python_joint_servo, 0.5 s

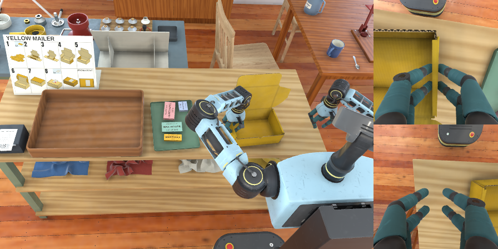R joints 65 50 -61 106 -105 104 138, 469 -220 158, 1 -2 -100, -4 100 -2, 24, tips 19 -20 131, 19 20 131, -19 20 131, -19 -20 131. L joints 99 33 -118 88 -81 67 148, 511 163 76, 0 1 -100, -11 99 1, 3, tips 19 9 130, 19 -10 131, -19 -10 130, -19 8 130. Torso joints 699. Base. Camera -372 525 1275, 60 -10 -79, -7 -99 7
right.servo_j([1.132, 0.865, -1.061, 1.852, -1.824, 1.807, 2.415])
right.gripper.move(0.024)
right.move_thumb(0.019, -0.020, 0.131)
right.move_index(0.019, 0.020, 0.131)
right.move_middle(-0.019, 0.020, 0.131)
right.move_ring(-0.019, -0.020, 0.131)
left.servo_j([1.728, 0.579, -2.066, 1.542, -1.417, 1.176, 2.579])
left.gripper.move(0.003)
left.move_thumb(0.019, 0.009, 0.130)
left.move_index(0.019, -0.010, 0.131)
left.move_middle(-0.019, -0.010, 0.130)
left.move_ring(-0.019, 0.008, 0.130)
torso.move(0.699)
base.move(0.000, 0.000, 0.000)

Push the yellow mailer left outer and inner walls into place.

right.servo_j([1.136, 0.923, -1.040, 1.871, -1.795, 1.825, 2.419])
right.move_index(0.019, 0.021, 0.131)
left.servo_j([1.666, 0.547, -2.025, 1.249, -1.357, 1.220, 2.223])
left.gripper.move(0.000)
left.move_thumb(0.019, -0.017, 0.114)
left.move_index(0.019, 0.029, 0.101)
left.move_middle(-0.019, 0.027, 0.102)
left.move_ring(-0.019, -0.027, 0.103)
